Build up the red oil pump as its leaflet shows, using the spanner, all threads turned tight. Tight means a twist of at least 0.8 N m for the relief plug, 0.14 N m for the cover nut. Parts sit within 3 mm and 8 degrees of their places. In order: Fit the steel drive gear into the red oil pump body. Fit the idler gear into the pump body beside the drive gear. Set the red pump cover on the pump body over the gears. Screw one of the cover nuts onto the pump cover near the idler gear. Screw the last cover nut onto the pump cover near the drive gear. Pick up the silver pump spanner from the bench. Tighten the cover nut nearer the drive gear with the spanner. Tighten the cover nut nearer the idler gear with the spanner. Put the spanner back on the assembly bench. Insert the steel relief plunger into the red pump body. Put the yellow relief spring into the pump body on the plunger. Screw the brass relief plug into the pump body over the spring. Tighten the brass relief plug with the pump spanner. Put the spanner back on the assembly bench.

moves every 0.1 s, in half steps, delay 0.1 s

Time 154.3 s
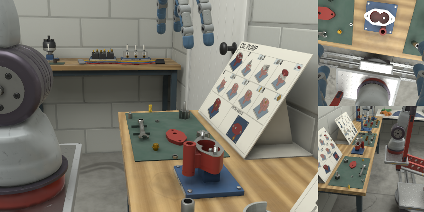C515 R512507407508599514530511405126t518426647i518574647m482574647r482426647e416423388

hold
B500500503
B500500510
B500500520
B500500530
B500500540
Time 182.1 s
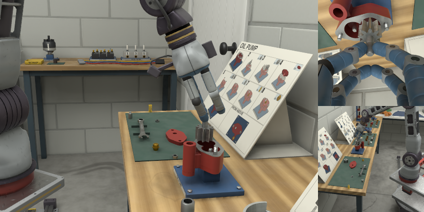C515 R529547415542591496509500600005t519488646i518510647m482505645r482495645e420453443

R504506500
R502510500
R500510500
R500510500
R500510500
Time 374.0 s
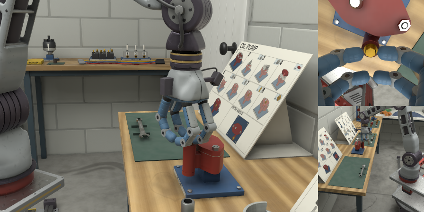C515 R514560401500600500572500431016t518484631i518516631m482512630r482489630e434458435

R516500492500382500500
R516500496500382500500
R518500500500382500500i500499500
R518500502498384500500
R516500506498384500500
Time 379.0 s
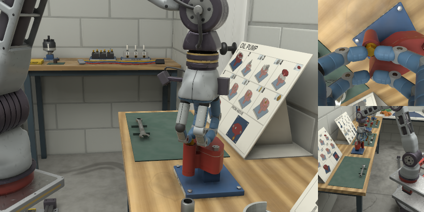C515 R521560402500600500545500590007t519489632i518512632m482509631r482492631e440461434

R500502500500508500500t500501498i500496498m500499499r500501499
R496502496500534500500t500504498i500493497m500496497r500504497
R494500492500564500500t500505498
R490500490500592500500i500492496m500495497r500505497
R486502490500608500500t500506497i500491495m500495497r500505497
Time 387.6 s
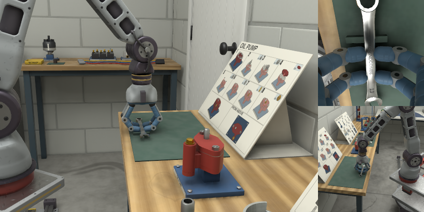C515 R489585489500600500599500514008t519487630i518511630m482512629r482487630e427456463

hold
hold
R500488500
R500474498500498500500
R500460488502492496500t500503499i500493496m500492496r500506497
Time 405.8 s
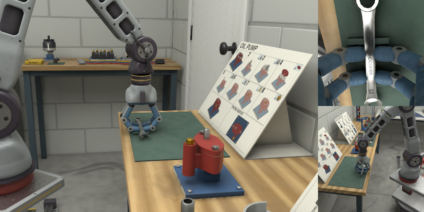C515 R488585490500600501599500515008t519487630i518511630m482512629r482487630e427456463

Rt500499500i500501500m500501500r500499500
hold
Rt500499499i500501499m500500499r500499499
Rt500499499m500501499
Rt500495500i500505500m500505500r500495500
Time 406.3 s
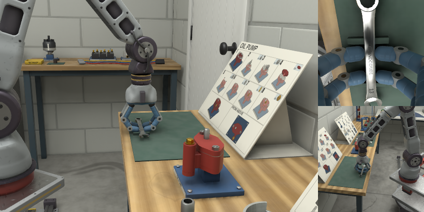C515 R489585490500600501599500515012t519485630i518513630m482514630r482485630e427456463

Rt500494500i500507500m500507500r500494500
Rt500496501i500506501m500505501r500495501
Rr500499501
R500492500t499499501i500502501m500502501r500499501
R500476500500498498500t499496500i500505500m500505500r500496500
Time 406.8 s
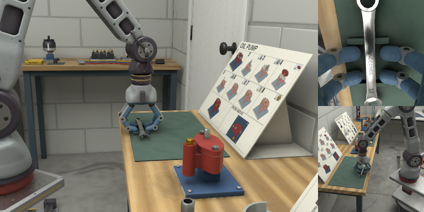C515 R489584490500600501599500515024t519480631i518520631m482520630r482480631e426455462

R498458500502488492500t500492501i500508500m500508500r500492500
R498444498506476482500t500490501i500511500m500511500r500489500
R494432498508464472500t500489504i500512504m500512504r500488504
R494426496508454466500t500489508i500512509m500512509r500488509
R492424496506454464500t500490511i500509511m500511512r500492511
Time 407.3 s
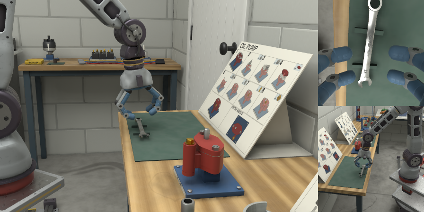C515 R488569490518598508590480539052t518466635i518534635m482534634r482466635e407451454

R490424496504460466500t500490512i500508511m500508511r500492511
R488432496502472474500t500490508i500512508m500511508r500488508
R490448496500486486500t500489504i500513505m500512505r500487505
R494468496500494496500i500510502m500510502r500490502
R498486498
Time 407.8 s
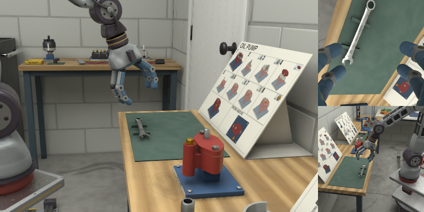C515 R486553489534593515573463557085t518450647i518551647m482551647r482449647e388451445

R500496500500500500500t500497500
hold
hold
hold
hold
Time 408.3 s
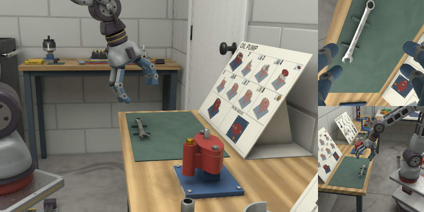C515 R486552489534593515573463557089t518447647i518553647m482553647r482448647e387452445

hold
hold
hold
hold
hold
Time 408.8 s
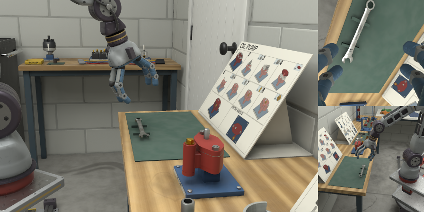C515 R486553489534593515573463557090t518447647i518553647m482553647r482448647e387452445

done
